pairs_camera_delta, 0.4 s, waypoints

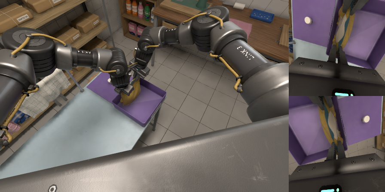R -53 -105 791, -26 48 84, -78 -61 11, 7. L -116 -29 746, -7 25 97, 83 56 -8, 7. Base. Head -12 60. Camera 795, 0 -50 -87

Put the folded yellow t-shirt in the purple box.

R: position x=+81 y=+88 z=+44 rotation rx=-2.5 ry=+3.0 rz=-2.0 grip=-3 | L: position x=+81 y=+88 z=+44 rotation rx=-4.0 ry=+2.1 rz=-0.3 grip=-1 | base forward=+0 left=+0 turn_left=+0.0 | head pan=-0.1 tilt=-0.1
